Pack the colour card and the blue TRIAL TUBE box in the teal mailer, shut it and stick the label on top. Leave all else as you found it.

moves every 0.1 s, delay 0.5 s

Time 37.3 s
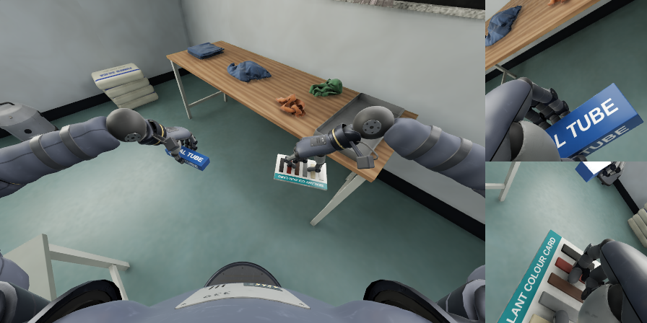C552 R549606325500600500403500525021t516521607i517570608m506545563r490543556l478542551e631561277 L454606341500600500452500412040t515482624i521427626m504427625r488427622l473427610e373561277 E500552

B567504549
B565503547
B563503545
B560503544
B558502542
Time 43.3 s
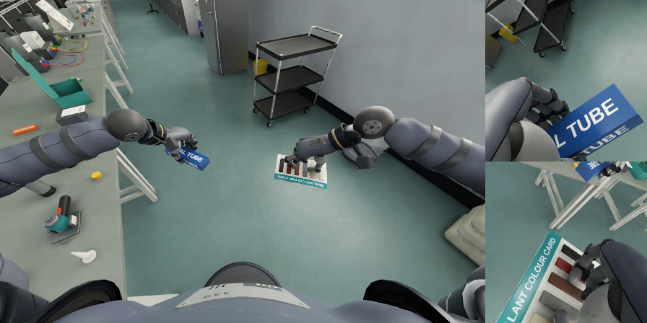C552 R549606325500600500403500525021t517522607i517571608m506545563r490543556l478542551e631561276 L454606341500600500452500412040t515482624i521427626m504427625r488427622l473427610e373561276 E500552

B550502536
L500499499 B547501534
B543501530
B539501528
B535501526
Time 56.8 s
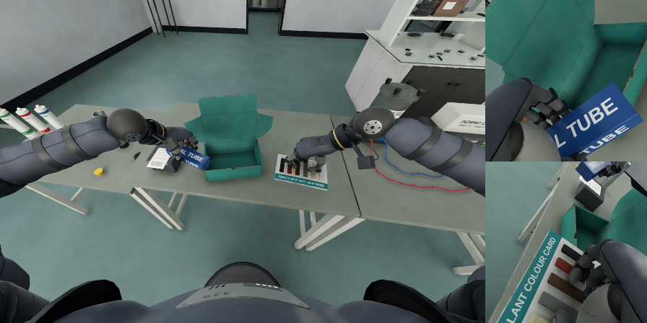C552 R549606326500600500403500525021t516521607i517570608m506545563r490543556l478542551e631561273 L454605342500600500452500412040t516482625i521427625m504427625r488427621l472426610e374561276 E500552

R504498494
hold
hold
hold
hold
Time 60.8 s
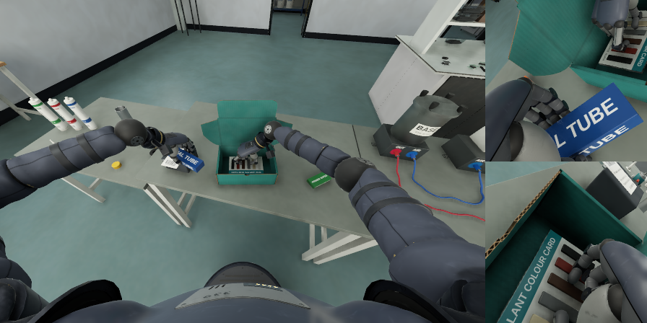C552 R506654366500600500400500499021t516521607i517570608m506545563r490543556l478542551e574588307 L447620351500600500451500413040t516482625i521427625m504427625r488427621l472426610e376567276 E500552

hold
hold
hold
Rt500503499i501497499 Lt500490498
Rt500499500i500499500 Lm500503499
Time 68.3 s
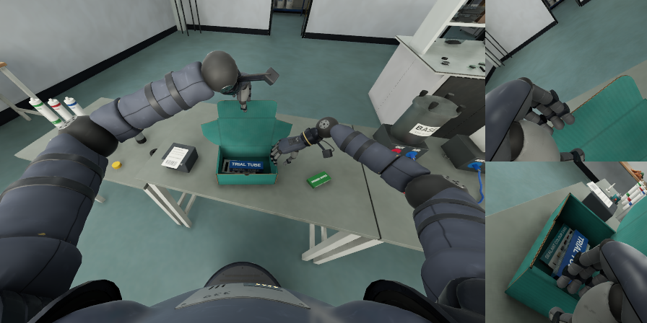C552 R543635356485599500401485499019t515532623i521565625m504567625r487568622l472570609e610583291 L505573375514596525485527405029t515475625i521432625m504430625r488431621l472429610e422559314 E500552

L500503502t500498500i500501500r500502500l500502500
R501506500i500504501 L500506503499500500500t500499500m500501500
R501505500 L501511505498500500500i500501500r500504500l500504500
Ri500504501 L501515507498500500500t500494498i500504499m500502499e501503500
Ri500504501e501497501 L502517506498500500500t500496500i500504500m500504500r500503500l500503500
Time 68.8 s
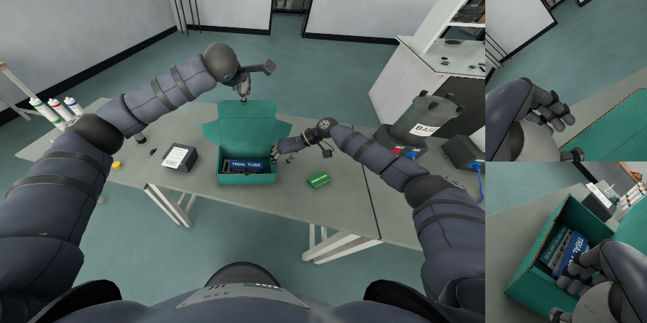C552 R543635356485599500401485499026t515526624i521567625m504568625r487568622l472570609e610583291 L505573381514596525485527405027t515474625i521432626m504432625r488431621l472429610e423559315 E500552

Rm500501501 L501514506498500500500t500494499i500503500m500501500
L501512505498500500500t501487496i500507498m500503499
L501507503t500497499i500503499m500501499
Lt501493498i500505499m500504499
Ri500503500 Lt499506502i500497501m500499501
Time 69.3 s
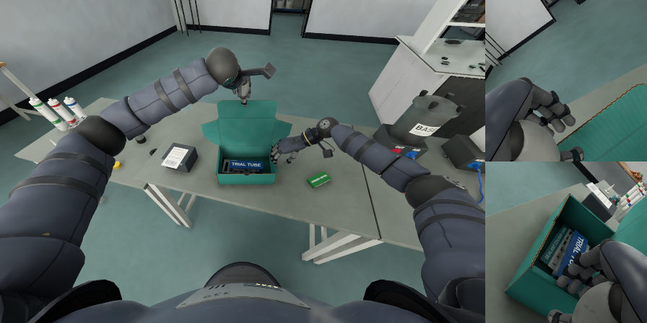C552 R543635356485599500401485499028t515525624i521568626m504568625r487568622l472570609e611582291 L505578382514596523485525404021t515470624i521435625m504434625r488435621l472433610e424560315 E500552

Lt500497499i500502499m500501500r500505500l500505500
Rm501500500 Lt499503502i500502501m500503501r500504500l500506500
Ri500499500m500501501 Li500502501r500504500l500506499
Ri500497500m500501501 Lt500502502i500501501m500504500r500504500l500507499
Lt500498501i500504500m500505500r500504500l500506500
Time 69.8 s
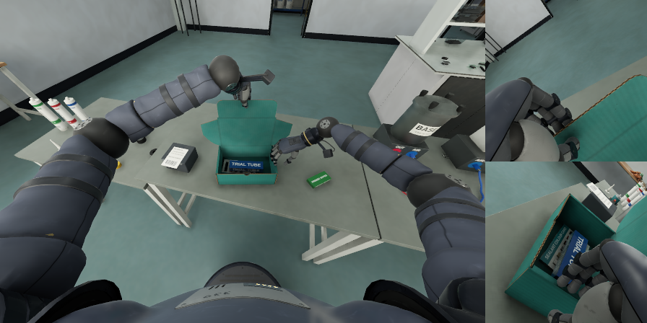C552 R543635356485599500401485499028t515525624i521568626m504569626r487568622l472570609e611581291 L506582383514597521485523404007t516462622i521441624m504438624r488437621l472434610e425562315 E500552

Lt500497500i500505500m500505500r500504500l500505500
Lt500496500i500505500m500504500r500504500
Lt500495500i500501500m500505500r500504500
Rm500502502 Lt501493498i500505498m500501499r500505500l500503500
Lt502480491i499512494m500504497
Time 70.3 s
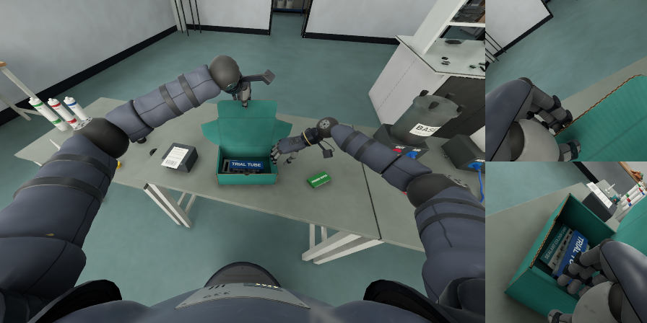C552 R543635356485599501401485499028t515525624i521569626m504568625r487568622l472570609e611581291 L506582383514597521485523404006t515464624i521443625m504442625r488443621l472444609e425562315 E500552

Lt504468483i498520491m500507495
Lt504467481i498521490m500508496r500505498
Rm499502502 L500500500501500500500t504468482i497522490
L500501498504500500500m501508496r501506497
L501501494508500500500i497522489
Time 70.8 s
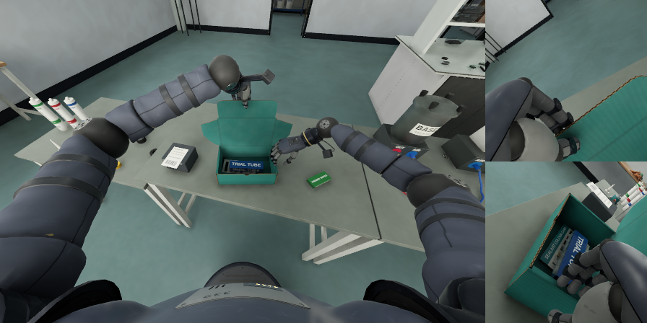C552 R543635356485599501401485499027t515525624i521568626m504567625r487568622l472570609e611581291 L506582383514597521485523404000t515460624i521446625m504447624r488450622l472448609e425562315 E500552

L501503490513500500500
Rm500503502 L500504488517500500500
L500505487518501500500
L500506487518500500500l501502499
L501508488518500500500e492515493
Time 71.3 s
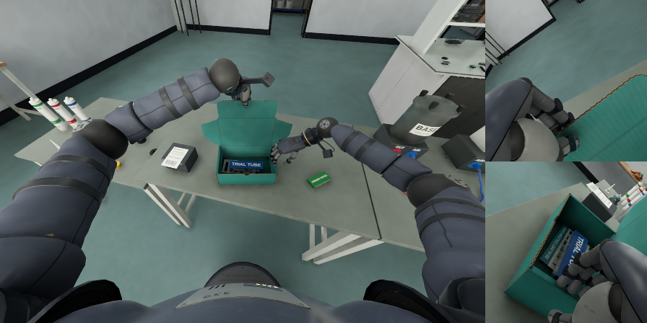C552 R543635356485599500401485499027t515525624i521568626m504567625r487568622l472570609e611581291 L505582382514595527486529405000t516458623i522446626m504448624r487450621l472449609e423563314 E500552

L501509489518500501500
Rm500503502 L501511490519499501500
L500513492519499500500t502469483i498523488m500508496
L500514493518500500500
L500516493518500500500
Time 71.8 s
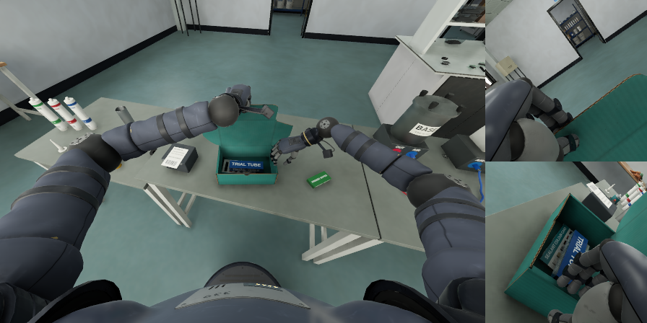C552 R543635356485599501401485499027t515525624i521568626m504568625r487568622l472570609e611581291 L505583376514582556485558420000t516458623i521445626m504448624r488450621l472449609e417571310 E500552

L501517494518499500500e501520491
Rm500503502 L501518496518499500500e503518492
L501519498518499500500e504519492
L500521499518499501500e505519492
L500521499518499501500t502470484r501507497l502502499e507518493
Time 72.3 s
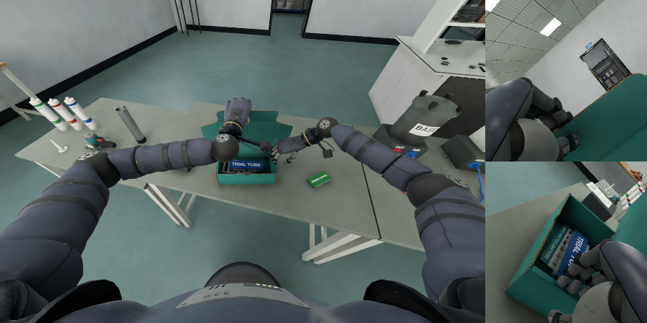C552 R543635356485599501401485499028t515525624i521568626m504568625r487568622l472570609e611581291 L506585371514557581485582445000t516458623i522445626m504447624r488450622l472448609e415582305 E500552

L500521500518500500500e509516494
L500522501518500500500e512515496
L500524503518500500500e516514497
L500526505518499500500e520514498
Rm500503501 L501527507517499500500m501507497l500499500
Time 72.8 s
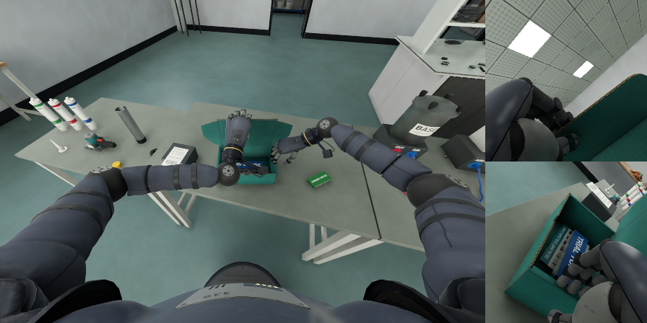C552 R543635356485599501401485499028t515525624i521568626m504568625r487568622l472570609e611581291 L506591369513527596484596476000t516458623i522445626m504447624r487450622l472449609e416591301 E500552

L501526508513500500500
L500521507508500501500
L500510504501500501500
L500499500495500500500
L500489497489500500500
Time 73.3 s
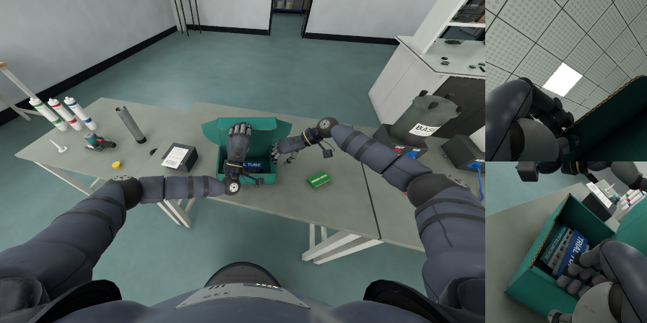C552 R543635356485599501401485499028t515525624i521568626m504568626r487568622l472570609e611581291 L506600369513492599485598509000t515459623i522446625m504448624r487451621l474450608e425598300 E500552

L500484496485499500500
L500482497484499500500
L500482499484500500500
L500483500484500500500e486487503
Ri500499499 L500485500485500500500i498521490m500505498r502507497
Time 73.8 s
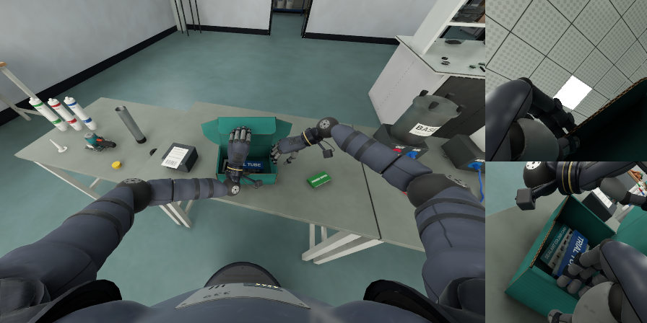C552 R543635356485599501401485499028t515525624i521568626m504568625r487568622l472570609e611581291 L506602369513492599485598510000t515460624i522447625m504448624r487451621l473449608e425599299 E500552

L500488501489500500500
L500492501493500500500
hold
hold
Rm499503502
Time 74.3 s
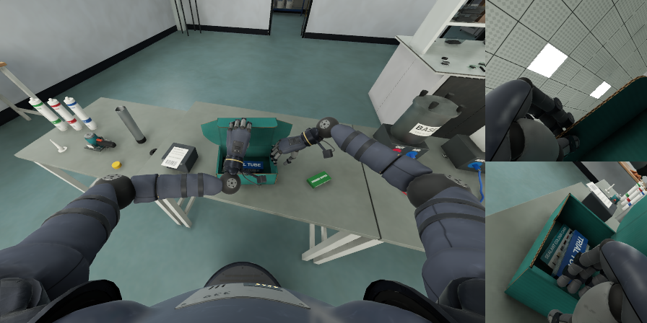C552 R543635356485599501401485499028t515525624i521568626m504568625r487568622l472570609e611581291 L506594368513521597485597481000t515459624i521447625m504448624r487451621l473449608e417593300 E500552

hold
Ri500498500m499503503
L500501502
Lt501468483r501507496
Rm500503502
Ri500501500
hold
Lt501477489i500516493m501504498r501505497
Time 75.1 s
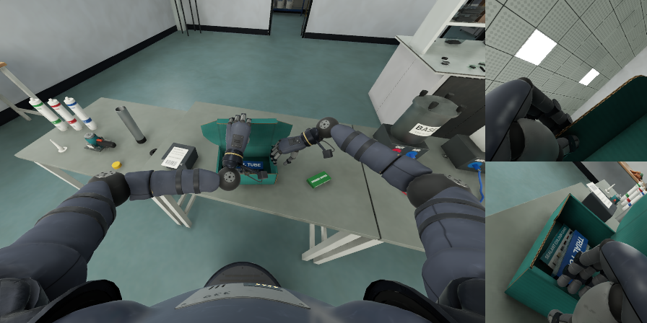C552 R543635356485599501401485499027t515525624i521567625m504568626r487568622l472570609e611581291 L506592368513527595484596475000t515459624i519447625m504448625r488451622l473449608e416592300 E500552

Lt500493498i500505499m500501500r500502499
Lt500501500i501499500m500499500r500499500l500499500
Lt500502500i501498500m500498500r500498500l500497500
Rm500503501 Lt500503499i500497499m500497499r500497500l500496500
Lt500504500i500496500m500495500r500495500l500494500
Lt500511500i501490499m500489500r501490500l499488501
Lt500509501i501492500m500490501r500487500l500490501
Li501495500r500491500l500491501
Lr500494500l500495500
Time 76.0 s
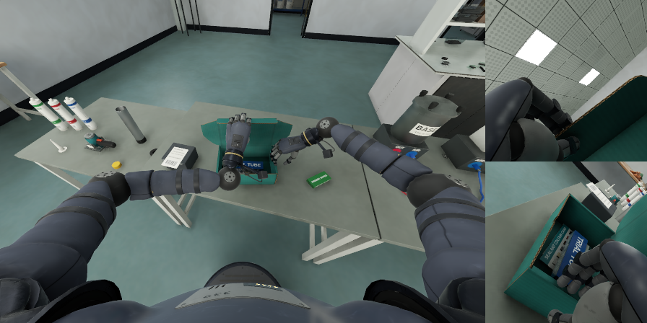C552 R543635356485599501401485499027t515525624i521568625m504568626r487568622l472570609e611581291 L506592368513527595484596475001t515461624i519444626m504446625r487449622l473447608e416592300 E500552

L499500499t500501500i501499500m500499500r500497500l500496500
L497498493t500501500
L493496485499500500500t500502500i501498500m500498500r500498500l500498500
L485493474496501499500
R500503500i500500501 L478491469493502499500e471494488
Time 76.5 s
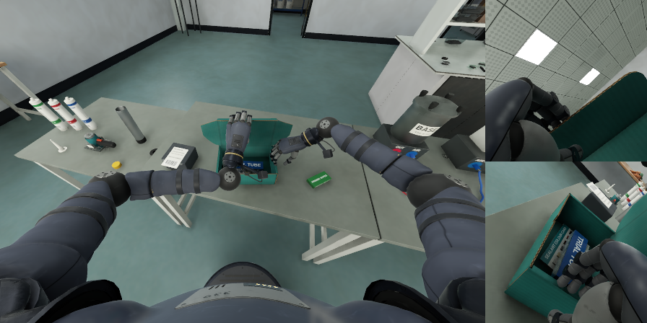C552 R543635356485599501401485499028t515525624i521568625m504568625r487568622l472570609e611581291 L506592368513527595485596475022t515472624i520434625m504435625r488435622l473434609e416592300 E500552

R500496500 L472493477488502498500e467487488
R501486500499501500500 L470496489484502497500e466482488
R505473502497506502500m500499500 L470498496482503497500
R509467503495510504500i500500499m500498499 L471498498482503497500
R511472504493513506500 L471499498482503497500
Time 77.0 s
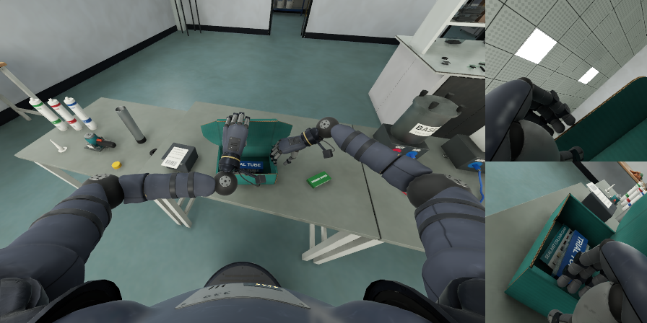C552 R543635356485599500401485499028t515525624i521568625m504568625r487568622l472570609e611581291 L501590359514531594485595472026t515473624i521432625m504433625r488432622l473430609e408592296 E500552

R512482504492515507500m500499499 L471500498482503497500
R513486505492516507500 L471500500482503497500e470469481
R512486505492515507500 L472500500482503497500
R512486505492515507500 L471500500482503497500
R512486505492516507500 L471501500482503496500
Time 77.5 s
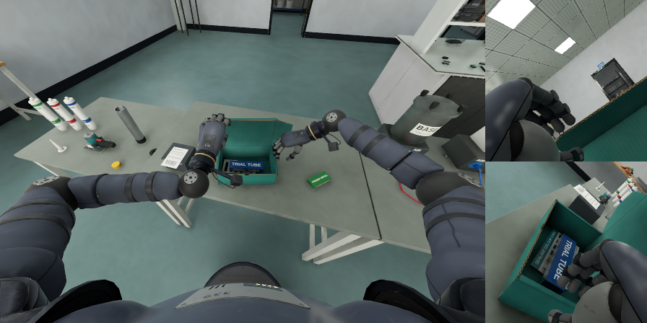C552 R545624356481598497402482510028t515525624i521568626m504569626r487568622l472570609e615577289 L485589353521556580488583445026t515474624i521432625m504432625r488432622l473430609e390581288 E500552

R512486504492516508500 L471501502482503495500
R513486504493516507500 L472502504483503494500
R513487504493515507500 L473503507484502492500
R512486504492515507500e511492488 L475505509484501489500
R512486504492515507500e510491490 L477505511485501487500
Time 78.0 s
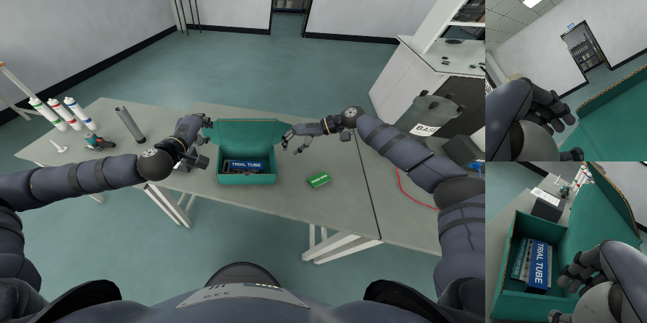C552 R551616359467594489413473541028t515525624i521568625m504568625r487568622l472570609e620576283 L470590352528578556488561422026t515474624i521432625m504432625r488432622l473430609e376566276 E500552

R512486505492516507500 L479506514487500486500
R511487504492516507500 L481507516489499485500
R511488505492515507500 L484507519490498485500
R509489507493515508500 L488508524490498485500
R507491510493516507500 L493508530491498484500e508501518
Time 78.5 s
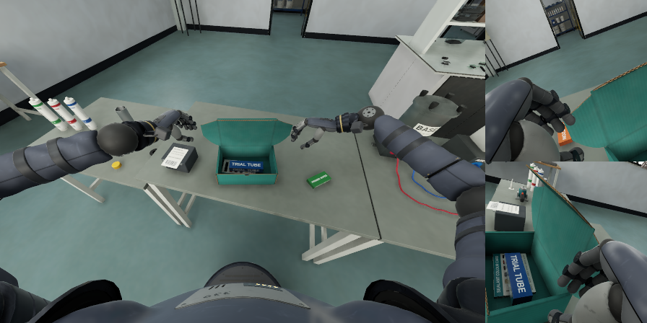C552 R557608361451586488433471568028t515525624i521568625m504568625r487568622l472570609e626573277 L456592355543585529492536407026t515474624i521432625m504432625r488432622l473430609e370557267 E500552

R505493513492516507500 L500509538491498485500
R502493515492515507500 L505508541492498487500
R500496518492515507500 L508507533494499491500
R497497519492515507500 L506504521497499495500
R495498521493516507500 L503501509499499498500
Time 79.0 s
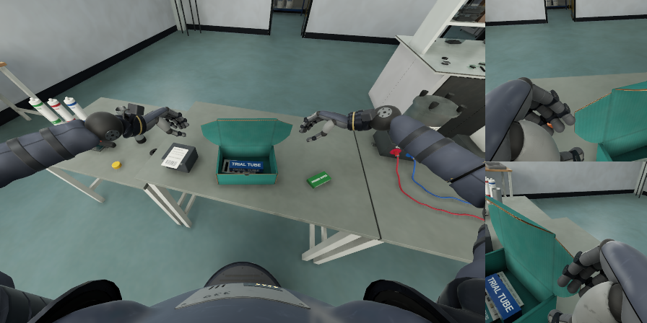C552 R563601364437577493460475588028t515525624i521568625m504568625r487568622l472570609e630570272 L449595365566574514501518402026t515474624i521432625m504432625r488432622l473430609e371557270 E500552

R494499521493515507500e495493511
R494500518494512506500
R496500513496509504500
R498501507
hold
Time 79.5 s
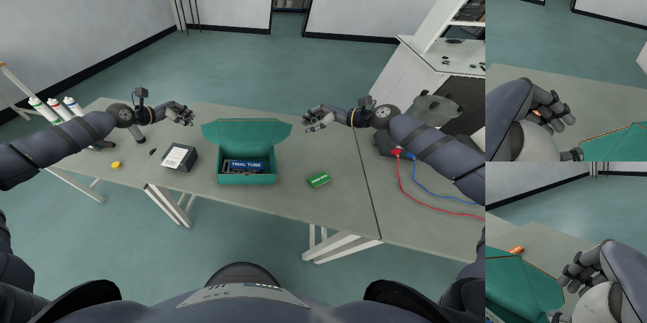C552 R562598374426568502489486598028t515525624i521568625m504568625r487568622l472570609e628568275 L451598381577563509506507400026t515474624i521432625m504432625r488432622l473430609e379562282 E500552

hold
hold
hold
hold
L500499499
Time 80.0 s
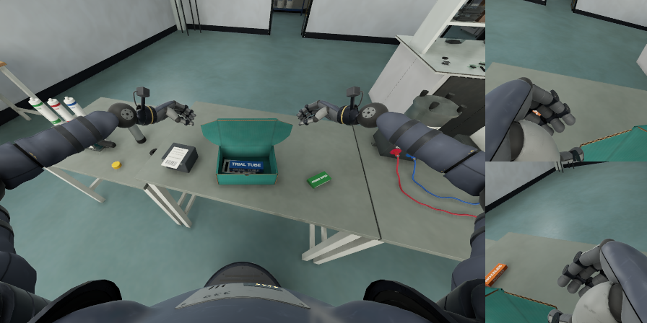C552 R560597381422562509506493600028t515525624i521568625m504568625r487568622l472570609e627566279 L451598381577563509506507400026t515474624i521432625m504432625r488432622l473430609e379562282 E500552

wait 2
R499501500 L501501500
R496503500 L504504500500499500500
R492507501499500500500 L509507500499498499500
R486512502499501500500 L516512500499498499500
R481516503499501501500t500503500i500498500m500497500r500498500l500498500 L522517501499498499500t500499500r500502500l500502500
R479517503499501501500t501506499m500499500 L522518502t500495499i500502499m500501499e510496514
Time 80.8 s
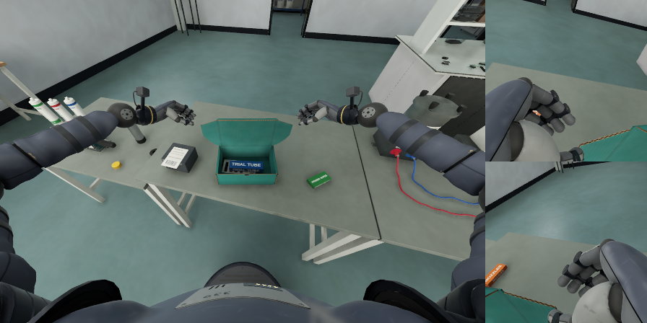C552 R560598381422562509506493600028t515525624i521568625m504568625r487568622l472570609e627566279 L451598381577563509506507400026t515474624i521432625m504432625r488432622l473430609e379562282 E500552

R482516503t500503500i500498500m500497500r500496500l500497500 L519515502t500497500i500503500m500504500r500503500l500503500e509497512
R486511502t500505499i500498500l500497500 L514511502t500495499i500502500m500501500r500503500l500503500
R490508500t501513497i500494499m500496499 L510508501t501486496i499507498m501504499l500502500
R494504500t500501500i500499500m500499500 L506504500t501500500i499500500m501500500
Rt501507498i500496499m500497499 Lt501493498i500504499m500503499
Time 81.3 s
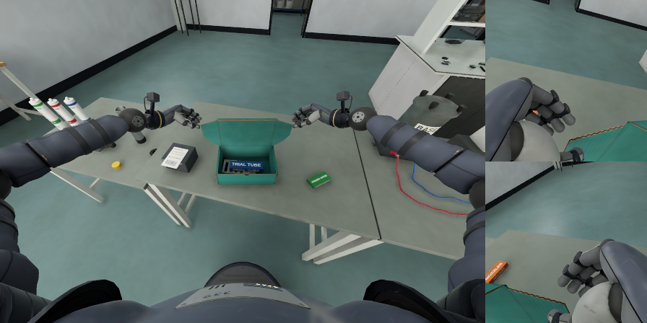C552 R553603382422562509507494600025t515527624i521567625m504567625r487567622l472569609e624568282 L459604381578562511509505401026t515473624i521432625m504432625r488433622l473431609e382561286 E500552

Rt499493502i500501501m500500501 Lt499507503i501499502m500501501
Rt499499501i500498500m500497500r500495500l500495500 Lt500499500i500501500m500501500r500503500l500503500
Rt499499502i500497501m500496501r500494500l500494500 Lt499504502i500500501m500501501l500504500
Rt500503500i500496500m500495500r500494499l500494500 Lt500498501i500505500m500504500r500505500l500505500
Rt500504500i500496500m500495500r500494499l500494500 Li500504500m500504500r500505500l500505500
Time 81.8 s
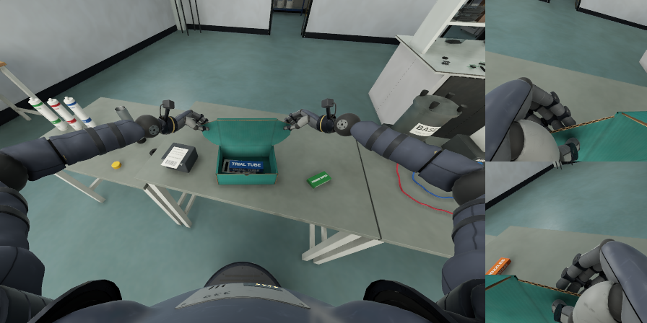C552 R547608383422562509508495600013t516536623i521563625m504564625r487564622l472566609e621569285 L465608382578562511509505401013t516464622i520437624m504436625r488436622l472434609e385562289 E500552

Rt500505500i500495500m500494500r500494500l500494500 Lt500496500i500505500m500505500r500505500l500505500
Ri500495500m500495500l501494500 Lt500495500i500505500m500505500r500505500l500506500
Rt500501500i500495500m500495500r500496500 Lt500495500i500505500m500505500r500506500l500506500
Rt500502499i500498499m500499499r500499499l500496500 Lt500495500i500505500m500505500r500501500
Rt502515495i500494498m500497498r501497499 Lt500499500m500505500
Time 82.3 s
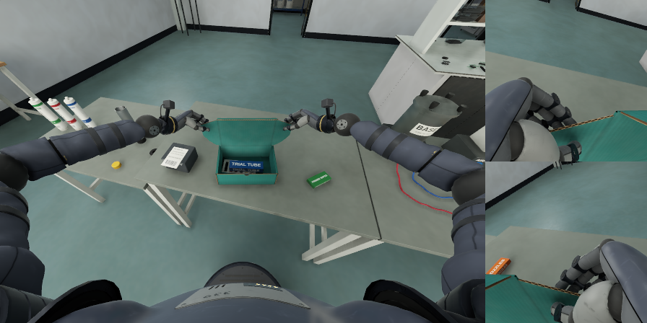C552 R547608383422562510508495600008t515536624i521559625m504559626r487558622l472560610e621569285 L465608382578562511509505401011t515466625i521440625m504439625r488440622l472439609e384562289 E500552

Rt503528488i499488494m500494496r501496498 Lt501486495i499506497m500502498r500503499l500502500
Rt505534482i499484492m501491495 Lt503474488i499513494m500505496r500504498
Rt504532483r501495498 Lt504464481i499518491m500508495r500505498
R500500499500501500500t504532483i498483491m501490495l501499500 L500500499500499500500t504467482r501505498
R500500498499504499500 L500501497499496501500i500519491
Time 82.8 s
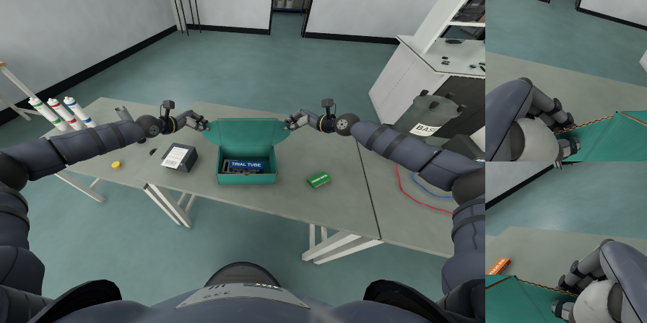C552 R547608383422562510508495600001t515537625i521553625m504553625r487553622l472552610e621569285 L465608382578562511510505401000t515461625i521446626m504446626r488445622l472447609e384562289 E500552

R500499496499507500500e505484499 L499502496499493500500e497502496
R499499495500509501500i495483492r500495498e505489497 L500502495499491499500t505468483i503520491e497513493
R497500494500509501500e505503492 L501501495499490500500
R497500494499510501500e502517491 L501501494499489500500
R497500494499512501500e500527489 L502501494499488499500
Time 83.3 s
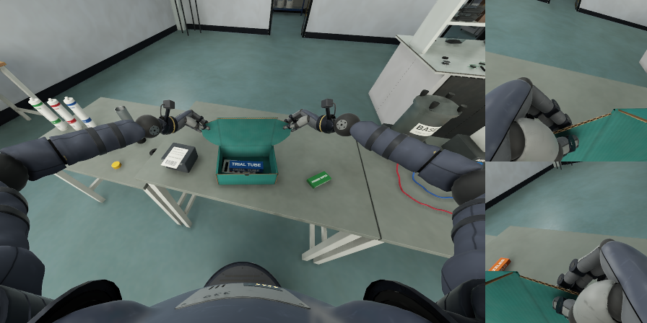C552 R547608383422562510509495599000t516541624i524553625m504553625r488553622l472551610e622568285 L465608382578562512510506401000t514458624i516446625m503446625r487447622l472449609e384561289 E500552

R497501492499515501500e498531488 L503501492499485499500
R496501491499518501500 L505501491499482499500
R495501491498519502500 L506501490498481498500
R494501491497520502500 L507501491498481497500
R492501491497520503500 L508501491497480497500
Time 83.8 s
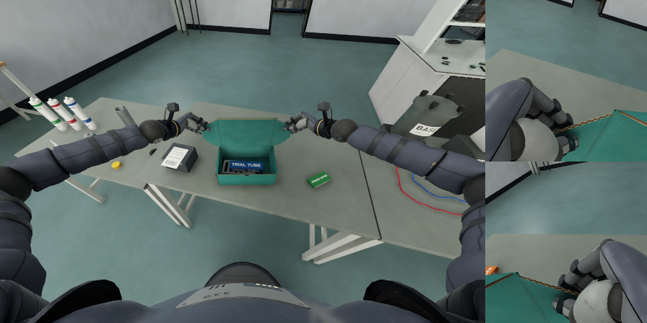C552 R547608381425562523525495597000t515541624i521553625m504553625r487553622l473550610e624572281 L465608380575562524527504404000t515458624i520446625m503446625r488446622l472449609e383571285 E500552

R492501491497519504500 L509501491497481497500
R491501492496519504500 L510501492497481496500
R490501492496519505500e481515512 L511501492496481495500
R488501493496518506500 L512501493496482494500
R487501494496517507500 L512501494496483493500
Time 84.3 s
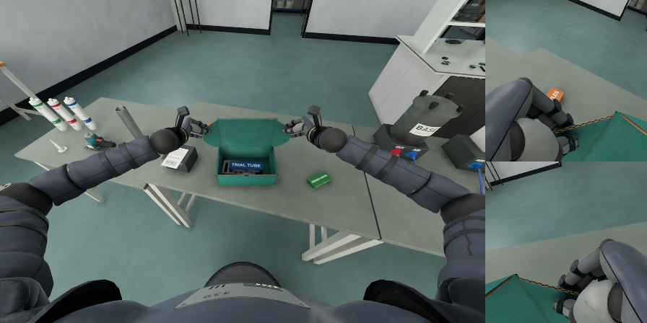C552 R545608377435562545556498583000t515541624i521553625m504553625r487553622l473550610e620584279 L467608376565561546557501418000t515458624i520447625m503446625r488446622l472449609e388582285 E500552

R487502494496517508500 L513502495497483492500e527512513
R487502494497518508500 L513502495497482492500e529512513
R487502495498518508500 L514502495498482492500e531513512
R486503495499517508500 L515503495500483492500i499518491r500504498e535521506
R486505492502516508500 L515505493503484492500e537530497
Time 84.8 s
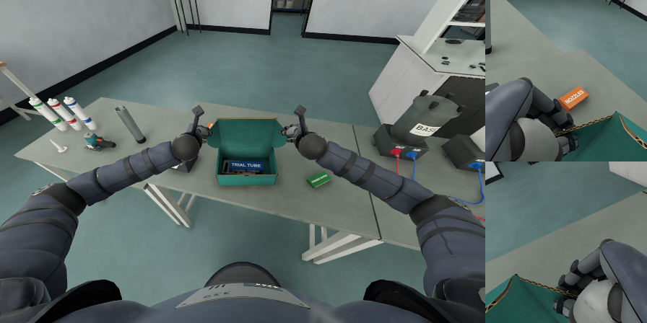C552 R542608374448560561580508560000t515541624i521553625m504553625r487553621l473550610e610592284 L471608373550560562581492442000t515458624i520447625m503446625r488446622l472449609e399590291 E500552

R486509488505515509500e470528493 L514509488506485491500m502510495e535536487
R487514481509511509500e475536478 L512514482510489491500e525536477
R490520476513505508500e487537465 L510520477513494492500e512535467
R494527474515498505500e501534453 L506525475516501495500e498534458
R498531475515494501500t506532484r501492496e508529449 L503530475516506500500e491530453
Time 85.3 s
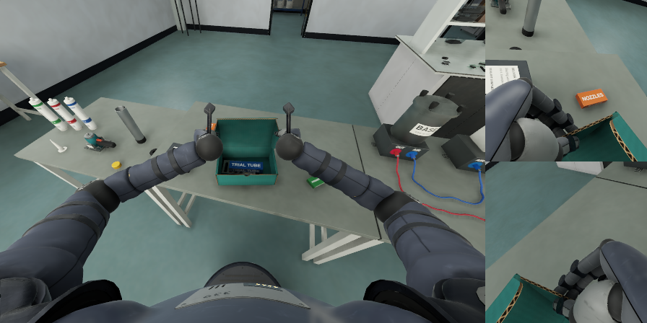C552 R537608371464555575593520530000t515540624i521553625m504554625r487553622l473550610e595600289 L476608370535555576594480472000t515459624i521447625m503445625r487446621l472449609e416600294 E500552

R500532479512495495500e506522455 L500531479513506506500e492523458
R500529484509498491500e500516466 L500527484509503510500e498516469
R499521491504501491500e493512479 L501520491504499509500t504468483i497517492r502508496e506511481
R499514496500502494500e490508489 L502512496501497506500e510508490
R499509499498501497500r501495498 L502507499e507504496
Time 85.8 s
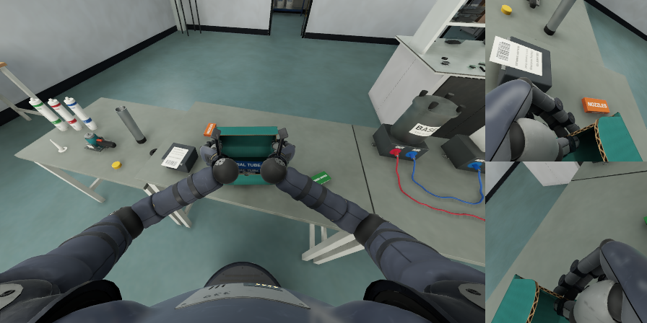C552 R535615361470532590595522523000t514540624i521552625m504556626r487555623l473550610e591617272 L478616361527532591595477479000t515459624i523447625m505444625r487443622l472449609e420617277 E500552

L502505500498500501500r500504498e502502498
R498505501
hold
hold
Lt503478490i500511495m500506497r501502499
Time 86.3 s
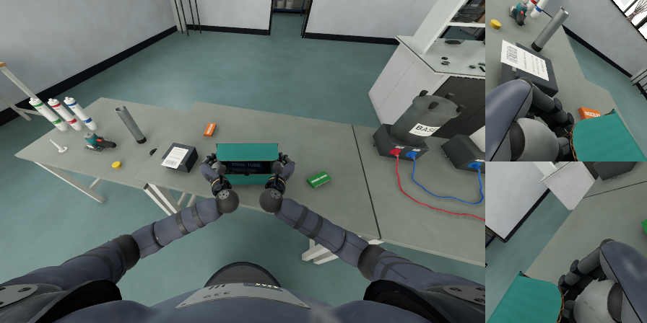C552 R536623355475523594597506524000t514540624i521552624m504553625r487552621l473550610e589623261 L477624354523523595597494478000t515459624i521447625m505446625r488446621l472449609e422623268 E500552

Lt501495498i500503499m500501499r500501500
Lt500501500i500499500m500499500r500499500l500499500
Lt500502500i499498500m500498500r500498500l500497500
L501503501t499503500i499497500m500497500r500496500l500496500
Lt499506500i499495500m500495500r500494500l500493500
Lt500507500i500492500m500492500r500493500l500490500
Rt506533483 Lt500506500i501492500
Li501496500m499497500l501493500
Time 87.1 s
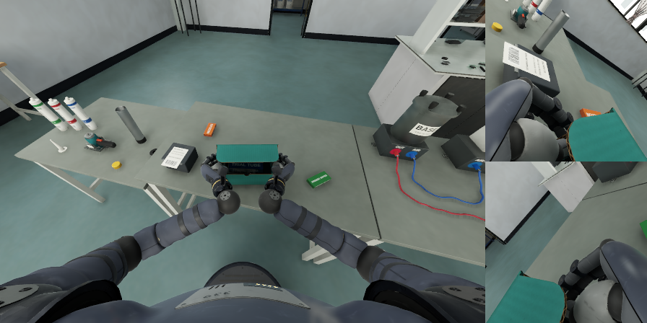C552 R536623355475523594597506524000t514540624i521552624m504553625r487552621l473550610e589623261 L477624354523524594597494478002t515461624i521445625m505444625r487445621l472448609e422623267 E500552

Li501500500m499500500
L500500498i500501500
L500498489m500501500e501506487
L496496480500501501500e499509476
L486493477500503504500e488507469
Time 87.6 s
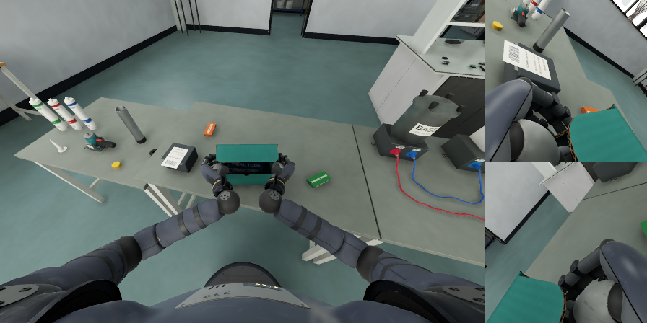C552 R536623355475523594597506524000t515540624i521552624m504553625r487552621l473550610e589623261 L477625354523525594597494478018t515469624i521436625m505436625r487437621l472436609e422623267 E500552

L474491480500505508500e471498473
L464490488500508512500
L461490496500510514500t500501500i500499500m500499500r500498500l500499500
L469491499500510515500
L480490498500510516500t500503500i500498500m500497500r500497500l500498500
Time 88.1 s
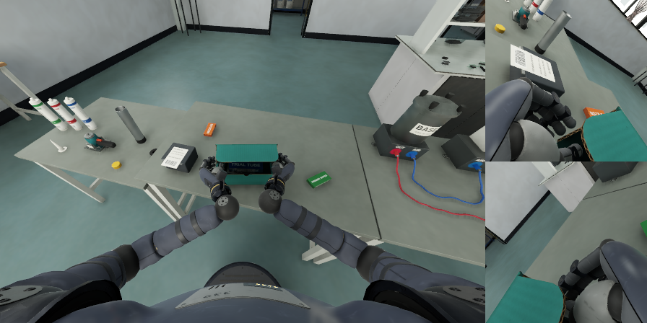C552 R536623355475523594597506525000t515539624i521551624m504553625r487552621l473550610e588623261 L475623347524526594597496476018t515470624i521437625m504437625r487437621l473434609e420625259 E500552

L490490497500511516500e469476501
L496490497500511515500t500503500i500497500m500497500r500497500l500497500e474477502
L499491496500510515500e480480501
L500491496501510515500t500503500i500497500m500497500r500497500l500496500e482481501
L501490496501511516500
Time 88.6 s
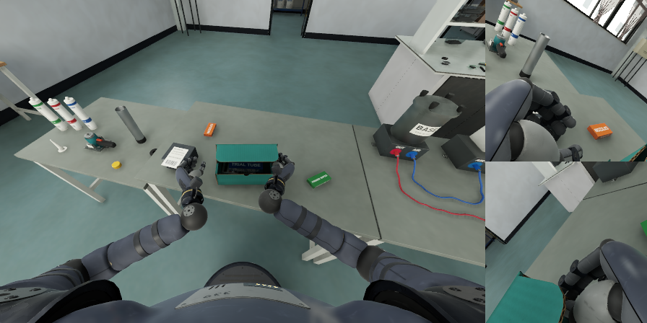C552 R536623355475523594597506525000t515540624i521551624m504553625r487552621l473550610e589623261 L459618343533533588589520460020t515471624i521435625m504436625r487435621l473433609e397615252 E500552

L501491496500511516500t501504500i500497500m500497500r500497500l500497500
L501490496500510515500
L501491495500510515500t500503500i500497500m500497500r500497500l500497500
L501491495500511515500t500502500
L502490496500511515500t500503500i500497500m500497500r500497500l500497500
